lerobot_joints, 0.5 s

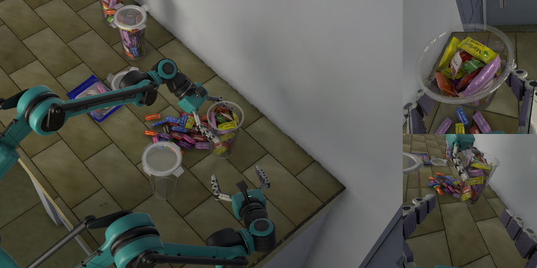R joints 16 53 138 69 79 91, 722 -137 193, 43 83 -35, 89 -45 4, 116. L joints 3 66 118 56 75 100, 820 14 169, 29 -79 -54, -94 -35 0, 97. Torso joints 253. Camera 110 -668 1549, 38 42 -82, 76 -65 2
{"right_j1.pos": 16.4, "right_j2.pos": 53.5, "right_j3.pos": 138.4, "right_j4.pos": 69.3, "right_j5.pos": 79.4, "right_j6.pos": 91.3, "right_grip.pos": 100, "left_j1.pos": 2.9, "left_j2.pos": 65.7, "left_j3.pos": 117.9, "left_j4.pos": 55.8, "left_j5.pos": 75.2, "left_j6.pos": 99.7, "left_grip.pos": 84, "t1.pos": 252.8}

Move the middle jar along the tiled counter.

{"right_j1.pos": 13.9, "right_j2.pos": 60.0, "right_j3.pos": 136.8, "right_j4.pos": 68.6, "right_j5.pos": 76.7, "right_j6.pos": 94.9, "right_grip.pos": 100, "left_j1.pos": 0.8, "left_j2.pos": 73.3, "left_j3.pos": 118.1, "left_j4.pos": 56.8, "left_j5.pos": 78.4, "left_j6.pos": 97.1, "left_grip.pos": 76, "t1.pos": 252.8}
